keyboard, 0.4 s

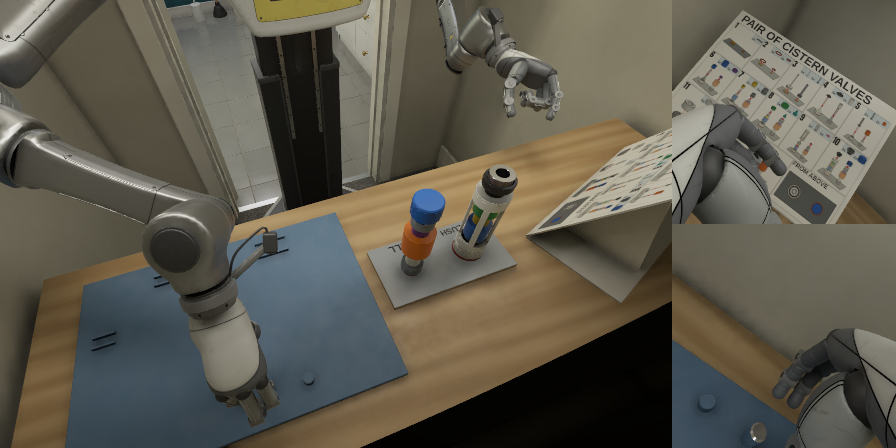R -126 518 131, -1 100 1, 34 1 -94, 46, tips 13 20 134, 26 81 135, 7 82 135, -11 43 71. L 383 434 616, -20 41 -89, -98 0 22, 36, tips 13 -15 134, 16 -87 136, 7 -47 80, -11 -44 71. Base. Camera 600, -3 79 61, 100 3 0

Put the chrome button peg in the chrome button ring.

R> f3 L> x1
